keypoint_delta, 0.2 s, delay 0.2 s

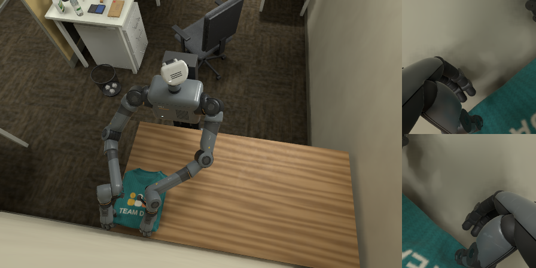R -496 1431 112, 0 99 -11, -3 -11 -99, 31, tips 17 23 124, 26 71 125, 6 70 125, -15 71 121. L -302 1432 80, -3 99 -10, 32 11 94, 32, tips 17 -22 123, 26 -71 125, 6 -71 124, -15 -71 121. Base. Camera 1557, 0 91 41, 100 0 0

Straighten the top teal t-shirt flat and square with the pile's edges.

R500488503502499513502502503t500500500i500500500m500500500r500500500 L500487504504500507503503507t500500500i500499500m500500500r500500500 B500500500
